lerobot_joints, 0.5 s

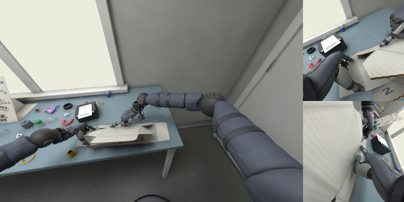R joints 83 11 -101 74 109 -46 -38, 526 86 18, 0 -3 -100, -1 100 -3, 0, tips 29 86 81, 29 151 86, 5 41 64, -10 37 59, -21 38 55. L joints 32 78 -52 115 57 -37 50, 487 311 14, 2 -31 -95, -100 -1 -2, 62, tips 16 7 124, 17 -96 127, 6 -45 63, -10 -42 56, -22 -42 51. Torso joints 630. Base. Camera 129 -13 551, 76 -8 -65, -10 -99 0
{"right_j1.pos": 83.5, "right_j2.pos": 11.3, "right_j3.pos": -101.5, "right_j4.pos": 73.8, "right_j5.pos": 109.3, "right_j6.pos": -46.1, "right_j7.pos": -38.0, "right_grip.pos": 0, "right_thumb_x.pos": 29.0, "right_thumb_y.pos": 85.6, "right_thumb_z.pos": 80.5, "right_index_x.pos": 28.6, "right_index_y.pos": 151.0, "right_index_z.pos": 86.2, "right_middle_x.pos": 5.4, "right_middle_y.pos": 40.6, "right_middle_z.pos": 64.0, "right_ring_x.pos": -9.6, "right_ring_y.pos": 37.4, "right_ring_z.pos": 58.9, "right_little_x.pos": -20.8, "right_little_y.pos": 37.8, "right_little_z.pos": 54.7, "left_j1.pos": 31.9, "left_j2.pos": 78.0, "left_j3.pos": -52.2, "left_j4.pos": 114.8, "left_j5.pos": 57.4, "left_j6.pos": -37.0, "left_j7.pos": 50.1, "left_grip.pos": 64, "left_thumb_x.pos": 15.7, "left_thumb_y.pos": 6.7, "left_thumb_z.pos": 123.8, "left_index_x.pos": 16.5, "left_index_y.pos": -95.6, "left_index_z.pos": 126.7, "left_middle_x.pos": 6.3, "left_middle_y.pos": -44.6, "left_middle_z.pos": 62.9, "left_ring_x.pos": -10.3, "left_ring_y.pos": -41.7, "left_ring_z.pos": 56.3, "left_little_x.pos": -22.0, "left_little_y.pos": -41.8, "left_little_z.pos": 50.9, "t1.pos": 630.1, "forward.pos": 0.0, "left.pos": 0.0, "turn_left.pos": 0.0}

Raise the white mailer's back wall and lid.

{"right_j1.pos": 83.8, "right_j2.pos": 11.5, "right_j3.pos": -104.0, "right_j4.pos": 73.8, "right_j5.pos": 109.4, "right_j6.pos": -46.4, "right_j7.pos": -39.6, "right_grip.pos": 3, "right_thumb_x.pos": 29.5, "right_thumb_y.pos": 75.8, "right_thumb_z.pos": 87.4, "right_index_x.pos": 30.1, "right_index_y.pos": 146.3, "right_index_z.pos": 93.0, "right_middle_x.pos": 5.5, "right_middle_y.pos": 40.6, "right_middle_z.pos": 64.0, "right_ring_x.pos": -9.8, "right_ring_y.pos": 37.7, "right_ring_z.pos": 59.4, "right_little_x.pos": -20.6, "right_little_y.pos": 38.0, "right_little_z.pos": 55.7, "left_j1.pos": 30.7, "left_j2.pos": 76.6, "left_j3.pos": -53.4, "left_j4.pos": 113.4, "left_j5.pos": 55.4, "left_j6.pos": -36.2, "left_j7.pos": 50.7, "left_grip.pos": 48, "left_thumb_x.pos": 16.1, "left_thumb_y.pos": -15.3, "left_thumb_z.pos": 125.9, "left_index_x.pos": 15.7, "left_index_y.pos": -84.6, "left_index_z.pos": 128.0, "left_middle_x.pos": 6.3, "left_middle_y.pos": -44.7, "left_middle_z.pos": 62.9, "left_ring_x.pos": -10.2, "left_ring_y.pos": -43.5, "left_ring_z.pos": 55.4, "left_little_x.pos": -21.6, "left_little_y.pos": -41.8, "left_little_z.pos": 50.7, "t1.pos": 627.4, "forward.pos": -0.1, "left.pos": 0.0, "turn_left.pos": 0.1}
